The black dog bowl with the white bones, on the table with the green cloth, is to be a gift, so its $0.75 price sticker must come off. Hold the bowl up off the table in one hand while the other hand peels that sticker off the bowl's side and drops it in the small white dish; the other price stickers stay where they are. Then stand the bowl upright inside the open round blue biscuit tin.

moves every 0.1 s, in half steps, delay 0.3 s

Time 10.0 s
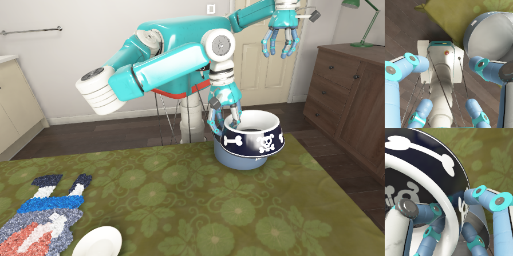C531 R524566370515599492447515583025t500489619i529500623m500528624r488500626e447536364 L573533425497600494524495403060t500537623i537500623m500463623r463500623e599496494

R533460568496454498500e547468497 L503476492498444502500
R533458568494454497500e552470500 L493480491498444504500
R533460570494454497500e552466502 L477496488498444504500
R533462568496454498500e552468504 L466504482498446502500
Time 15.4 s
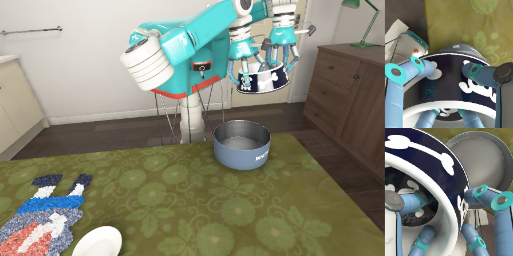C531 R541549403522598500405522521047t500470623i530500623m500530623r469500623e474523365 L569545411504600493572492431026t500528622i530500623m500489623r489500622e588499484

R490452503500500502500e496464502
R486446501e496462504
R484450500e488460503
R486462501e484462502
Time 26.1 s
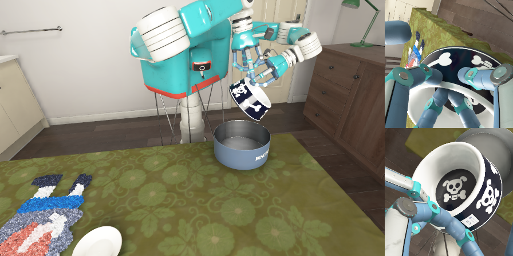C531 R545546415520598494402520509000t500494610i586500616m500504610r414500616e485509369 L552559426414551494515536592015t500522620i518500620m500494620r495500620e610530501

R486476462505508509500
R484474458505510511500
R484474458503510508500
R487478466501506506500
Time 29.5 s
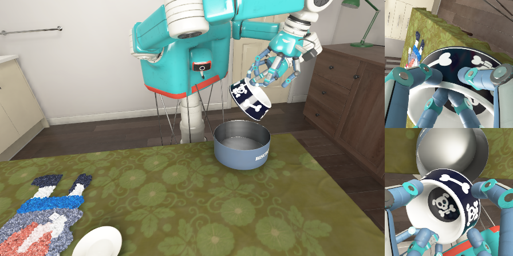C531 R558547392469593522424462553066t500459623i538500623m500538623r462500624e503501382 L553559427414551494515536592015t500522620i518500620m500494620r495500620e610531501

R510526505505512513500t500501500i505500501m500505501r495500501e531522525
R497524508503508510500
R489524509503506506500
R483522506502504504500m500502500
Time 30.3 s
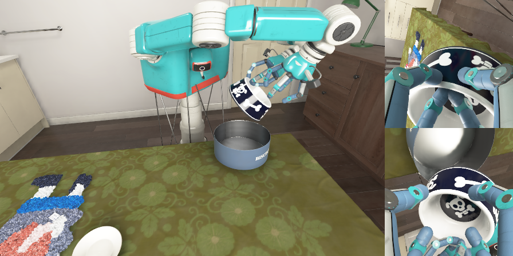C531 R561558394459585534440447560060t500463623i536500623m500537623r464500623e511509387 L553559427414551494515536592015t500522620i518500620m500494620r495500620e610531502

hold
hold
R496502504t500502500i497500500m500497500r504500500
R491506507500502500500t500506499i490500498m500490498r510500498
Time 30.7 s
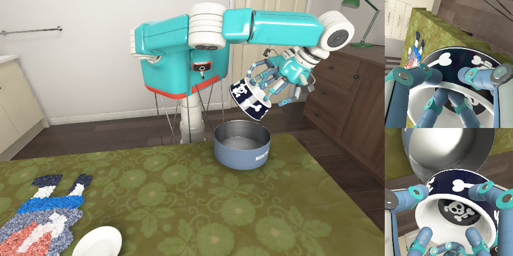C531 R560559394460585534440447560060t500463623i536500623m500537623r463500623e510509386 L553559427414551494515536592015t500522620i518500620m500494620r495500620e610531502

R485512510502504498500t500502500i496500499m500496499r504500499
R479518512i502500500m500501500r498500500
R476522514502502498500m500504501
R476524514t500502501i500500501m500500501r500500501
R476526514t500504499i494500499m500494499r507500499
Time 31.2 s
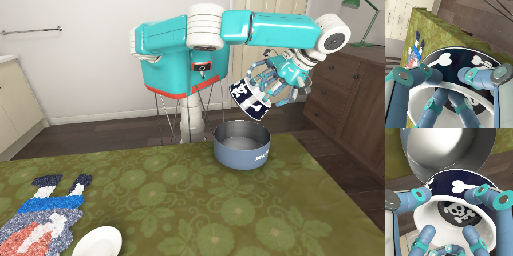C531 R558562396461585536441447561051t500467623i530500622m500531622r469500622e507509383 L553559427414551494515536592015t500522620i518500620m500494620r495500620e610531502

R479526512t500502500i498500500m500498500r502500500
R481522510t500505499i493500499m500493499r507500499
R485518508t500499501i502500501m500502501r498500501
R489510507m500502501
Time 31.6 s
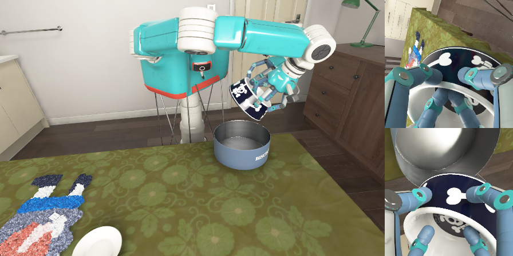C531 R553568398461585537441447561049t500469623i530500622m500531622r470500623e502511379 L553559427414551494515536592015t500522620i518500620m500494620r495500620e610531502

R493506505
Rr498500500
Ri501500500
hold
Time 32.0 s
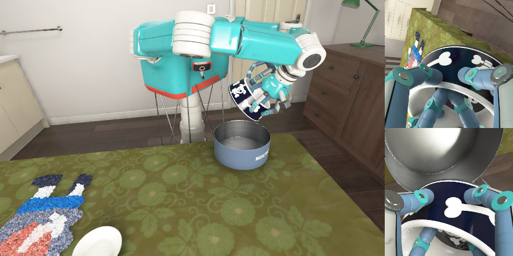C531 R551572400461585537441447561049t500468623i532500623m500531623r469500623e501512378 L552559427414551494515536592015t500522620i518500620m500494620r495500620e610531501

Rm500501500
Rt500505500m500496500r505500500
Rt500506500m500495500
Rt500506500m500495500r505500500
Rt500506500m500495500r505500500
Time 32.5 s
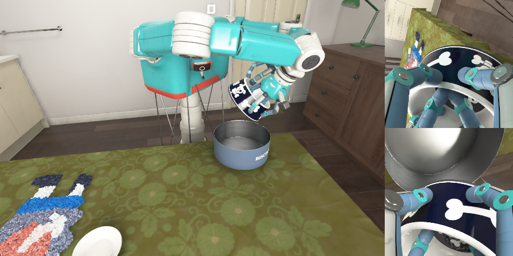C531 R550572400461585537441447561049t500469623i533500623m500531623r469500623e501512378 L552559427414551494515536592015t500522620i518500620m500494620r495500620e610531501

Rt500506500m500495500r505500500
Rt500500499m500495500r505500500
Rm500495500r505500500
Rm500495500r505500500
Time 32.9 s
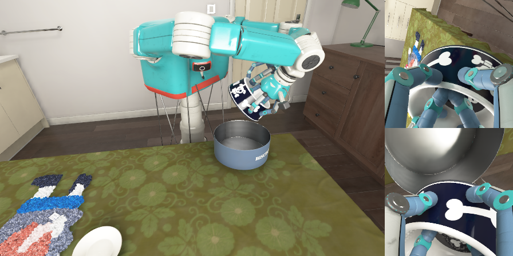C531 R550572400461585536441447561036t500475624i533500623m500525623r475500623e501512378 L552559427414551494515536592015t500522620i518500620m500494620r495500620e610531501

Rm500495500r506500500
Rm500494500r506500500
Rm500494500r506500500
Rm500494500r506500500
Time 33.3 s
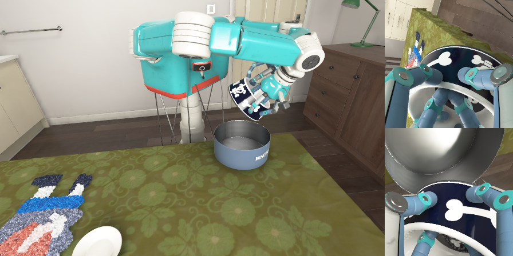C531 R550572400461585537441447561032t500474623i533500623m500519623r481500623e501512378 L553559427414551494515536592015t500522620i518500620m500494620r495500620e610531501

Rm500494500r506500500
Rm500493499r507500499
Rm500493499r507500499
Rm500498499r508500499
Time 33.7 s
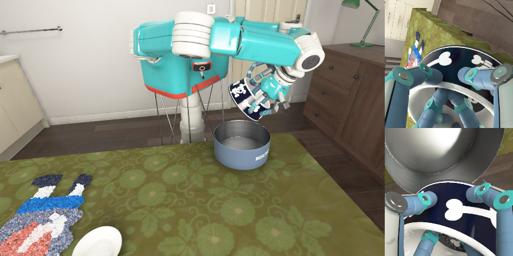C531 R550572400461585537441447561027t500474623i533500623m500514624r487500624e501512378 L553559427414551494515536592015t500522620i518500620m500494620r495500620e610531501

Rt500500501r508500499
Rt500505499i492500498m500489495r510500495
Rt500516493i476500491m500475484r523500483
Rt500525487i464500482m500466473r534500470
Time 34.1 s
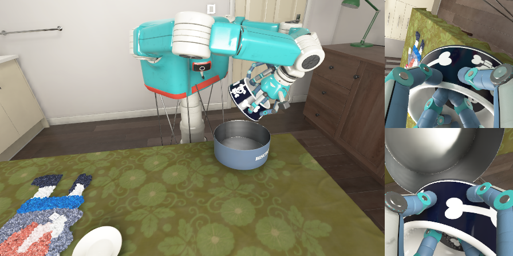C531 R550572400461585537441447561025t500473624i534500623m500512624r490500626e501512378 L552559426414551494515536592015t500522620i518500620m500494620r495500620e610531501

Rt500526485i460500478m500466470r536500466
Ri461500479m500465469
R498498500
hold
Rt500525486
Lt500482491i476500484m500526477r525500478
Lt500489495i484500491m500515487r514500488
Lt500502501i502500500m500492500r490500500
Lt500512503i515500503m500474503r472500503
Lt500514504i519500504m500470504r470500504
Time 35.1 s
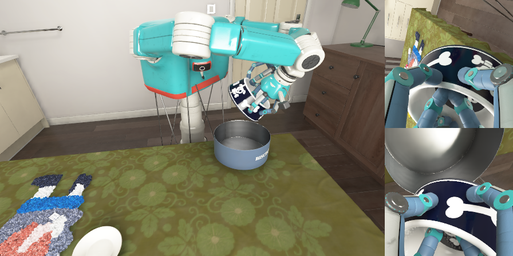C531 R550572400461584537441446560020t500476622i533500623m500509623r491500624e501512378 L553559426414551494515536592016t500522620i518500620m500493620r494500620e610531501

Rt500522489i467500484m500468473r531500473 Lt500511502i515500503m500478503
Rt500525487i464500481m500466469r534500469 Lr490500501
Lt500501500i502500500m500497500r497500500
hold
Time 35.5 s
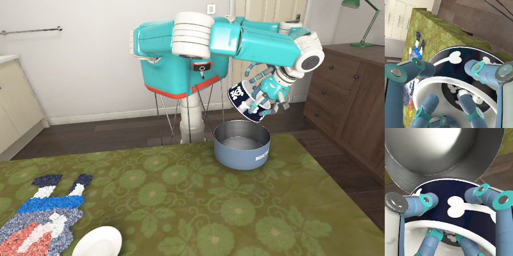C531 R550572400461585536441447561020t500476622i531500623m500508623r493500623e501512377 L553559427414550494515537592053t500535624i533500623m500468623r468500623e610531502

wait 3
L500496500
L504492500
L508486499498502498500
R498496502 L517478496494504497500
L521472492492508499500
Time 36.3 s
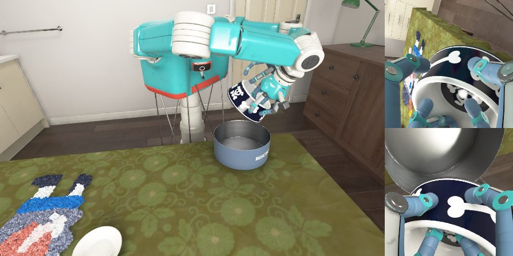C531 R550572400461585536441447561020t500476622i531500623m500508623r493500623e501512377 L553559426414550494515537592057t500536623i535500623m500465623r465500623e610530502

L519474494486516499500
L511478495478524496500
L502482496471532493500
L494488495467538490500
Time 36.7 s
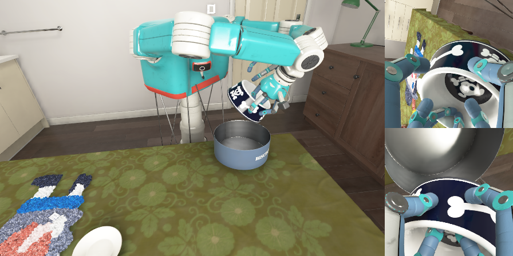C531 R550572400461585536441447561020t500476622i531500623m500508623r493500623e501512377 L557555425414551496520541589057t500536623i535500623m500465623r465500623e609528499

L492492495463540490500
L490492497463540492500
L490492499463542492500
L490492497463542492500
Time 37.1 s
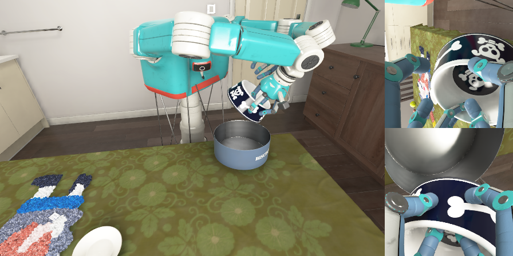C531 R550572400461585536441447561020t500476622i531500623m500508623r493500623e501512377 L557552424418557506546559567057t500536623i535500623m500465623r465500623e604526493

L492492497461540492500
Rt500525486m499465468 L492492497461540492500
L492492499465540490500
L490492499467538490500
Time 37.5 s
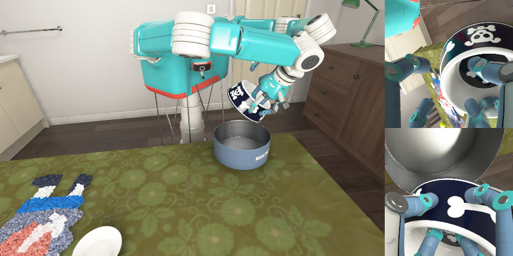C531 R550572400461585536441447561020t500476622i531500623m500508623r493500623e501512377 L556551423425564513565570531057t500536623i535500623m500465623r465500623e600524489

L492492499475528493500
L496494500484518496500
L498498500492508499500
hold
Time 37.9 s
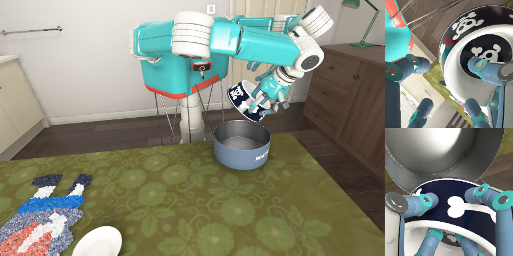C531 R550572400461585536441447561020t500476622i531500623m500508623r493500623e501512377 L555550423432572516573569498057t500536623i535500623m500465623r465500623e597521486

hold
hold
L493500505498500498500
L487506507496502496500
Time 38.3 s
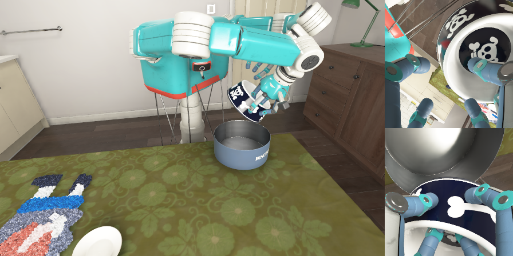C531 R550572400461585536441447561020t500476622i531500623m500508623r493500623e501512377 L555550423434573516573568491057t500536623i535500623m500465623r465500623e596521486

L481514510495504493500
L475520511493504491500
L470526513495504491500
L470528513495502493500
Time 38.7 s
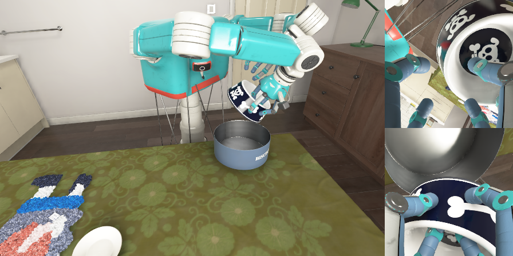C531 R550572400461585536441447561020t500476622i531500623m500508623r493500623e501512377 L552552424436575515575566488057t500536623i535500623m500465623r465500623e598521487

L471528509
L473528509e500524500
L475526507e498524500
L481520506500500498500e498516500
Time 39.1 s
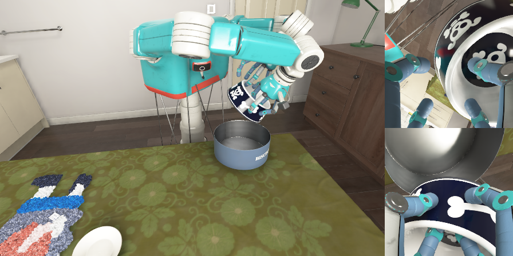C531 R550572400461585536441447561020t500476622i531500623m500508623r493500623e501512377 L547559426440579513577561485057t500536623i535500623m500465623r465500623e599524488

L487512507
Rt500520490i471500487m499470476r527500478 L492506503
Rt500518492i474500489m499472479r525500481
Rm499472478 L496498502
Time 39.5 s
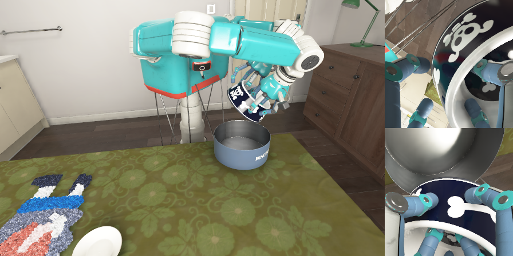C531 R550572400461585536441447561020t500476622i531500623m500508623r493500623e501512377 L543564427441579513578561485057t500536623i535500623m500465623r465500623e599527488

Rm499472478
Rm499472478
Rm499472478 Lt500495500i496500500m500504500r504500500
Rm499472478 Lt500494500i495500500m500505500r505500500
Rm499472478 Lt500494500i495500500m500505500r505500500
Rm498472478 Lt500494500i495500500m500505500r505500500
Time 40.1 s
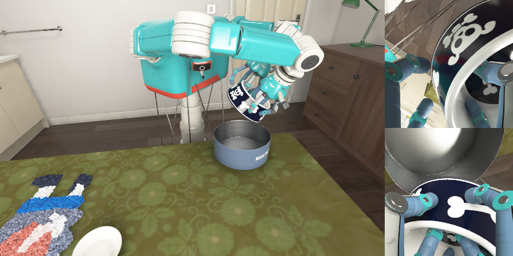C531 R550572400461585536441447561020t500475622i531500623m500508623r492500623e501512377 L542564427441579513578561485057t500535623i535500623m500465623r465500623e598528488

Rm498472478 Lt500494500i495500500m500505500r505500500
Rt500519491i472500488m498471476r527500480 Lt500494500i495500500m500505500r506500500
Rt500522489i469500485m499468472r529500476 Lt500494500i499500500m500505500r506500500
Rt500524487i466500482m499466468r532500472 Lt500500499m500505500r507500500
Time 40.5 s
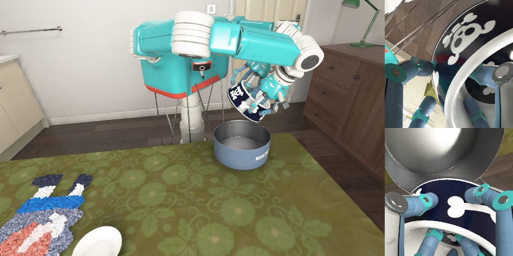C531 R550572400461585536441447561020t500475622i531500623m500508623r492500623e501512377 L542564427441579513578561485043t500527623i529500623m500471623r468500624e598528488

Rt500525486i464500481m499465466r533500470 Lm500501500r508500499
Rm499465466 Lr508500498
Rm499465466 Lr509500498
Rm499465466
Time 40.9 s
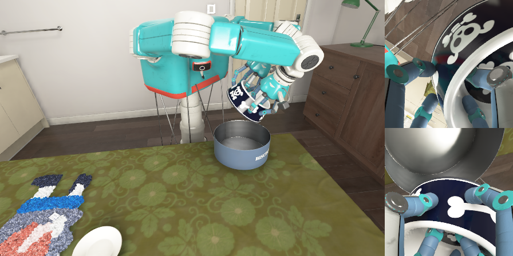C531 R550572400461585536441447561020t500476622i531500623m500508623r492500623e501512377 L542564427441579513578561485038t500525623i529500624m500474624r470500625e598528488

Rm499465466 Lt500501500
Rm499465466
Rm499465466
Rm498464466 Li499500499r509500498
Rm498464466 Lt500495499i490500497m500510497r512500496
Rm498464466 Lt500485493i476500489m500524488r527500487
Rm498464466 Lt500477488i465500480m500535478r538500477
Rm498464466 Lt500479488i463500477m500538474r541500473
Rm498464466 Lm500538475r540500474
Rm498464465
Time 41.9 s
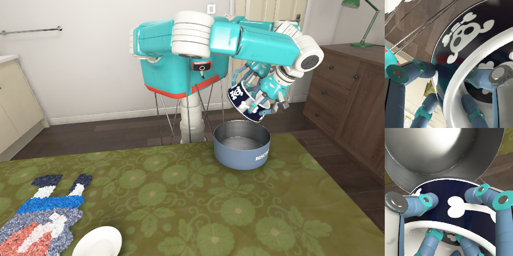C531 R550572400461585536441447561020t500476622i531500623m500508623r492500623e501512377 L542564427441579513578561485032t500520621i527500623m500475623r472500624e598528488

Rm498464465
Rm498464465
Rm498464465
Rm498464465
Rm498464465
Rm498464465 Li464500478m500537475r538500475
Rm498464465
Rm498464465
Rm498464465
Rm498464465
Rt500519491i472500488m498470476r527500480
Rt500507497i490500497m499489493r510500494
R500496500t500499500i501500500m500501500r499500500
Rt500498500i502500500m500502500r498500500
Rt500497500i504500500m500503499r497500499
Rt500496500i505500500m500503499r496500499
Rt500487501i512500500m500521499r479500499
Rt500490501i509500500m500526499r469500498
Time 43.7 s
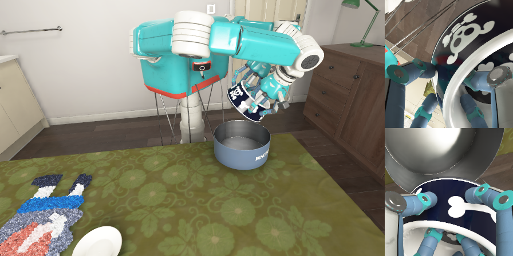C531 R550572400461585536441447561026t500473622i533500623m500512624r490500624e501512377 L542564427441579513578561485031t500519621i527500623m500475624r473500624e598528488

Rt500495500i505500500m500520499r477500499
Rt500501500i499500500m500510500r489500500
Ri495500500r499500501
Ri494500500
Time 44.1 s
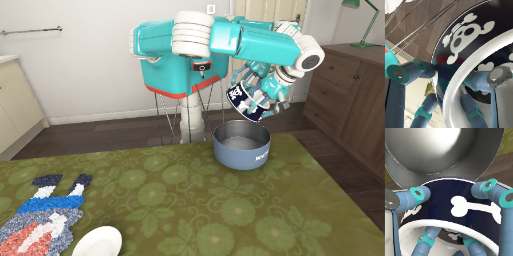C531 R550572400461585537441447561055t500462623i542500623m500530623r469500623e501512377 L542564427440579514578561485031t500519621i527500623m500475624r474500624e598528488

Ri495500500
hold
R500496502
R502490500
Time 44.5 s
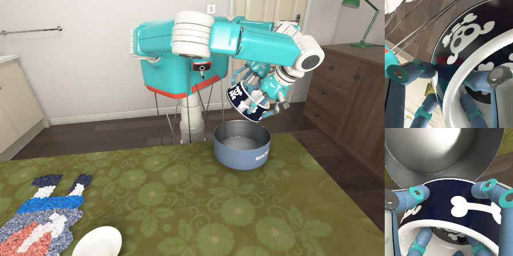C531 R550572400461585537441447561059t500464623i537500623m500536623r464500623e501512377 L542564427440579514578561485031t500519621i527500623m500475624r474500624e598528488

R508482497
R517472494500500498500
R523460490498500496500
R526446485495500493500
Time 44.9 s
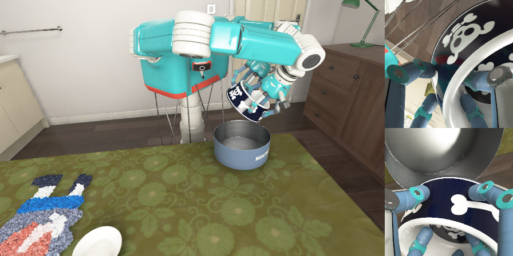C531 R552570399461585537441447561059t500464623i536500623m500536623r464500623e501512378 L542564427440579514578561485031t500519621i527500623m500475624r474500624e598528488

R523436476489500491500
R504428464484500484500
R485426454478502478500
R470428446477502473500
